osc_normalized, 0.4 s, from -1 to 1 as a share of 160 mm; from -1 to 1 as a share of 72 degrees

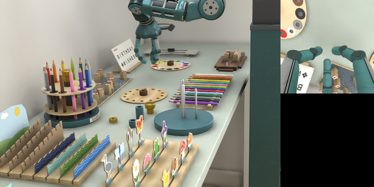R 328 -63 70, 0 -3 -100, 14 99 -3, 25, tips 0 -21 152, 18 10 152, -18 11 152. Base. Camera -179 1640 515, 30 -90 -31, -95 -29 -6

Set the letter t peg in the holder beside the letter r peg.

[0.487, 0.359, -0.029, 0.007, 0.004, 0.192, 0.67, 0.000, 0.000, 0.000, 0.000, 0.000, 0.000, 0.000, 0.000, 0.000, 0.000, 0.000, 0.000]
